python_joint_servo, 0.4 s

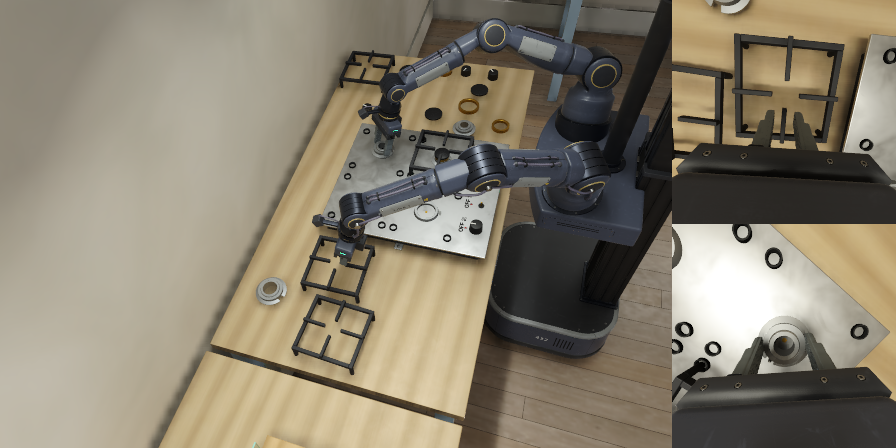R joints -17 75 19 43 -37 63 -7, 648 83 890, 16 15 -98, 70 -71 1, 56. L joints 30 52 1 44 -13 64 -27, 608 537 920, 21 1 -98, 3 -100 0, 26. Torso joints 520. Base. Camera 201 1274 2180, 30 -53 -80, -93 -35 -12
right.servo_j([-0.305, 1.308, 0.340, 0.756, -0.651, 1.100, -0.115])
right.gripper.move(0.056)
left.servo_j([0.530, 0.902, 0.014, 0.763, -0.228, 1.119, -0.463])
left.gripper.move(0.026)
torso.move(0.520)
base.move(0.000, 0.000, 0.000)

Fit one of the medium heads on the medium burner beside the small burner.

right.servo_j([-0.305, 1.317, 0.338, 0.749, -0.650, 1.100, -0.117])
right.gripper.move(0.073)
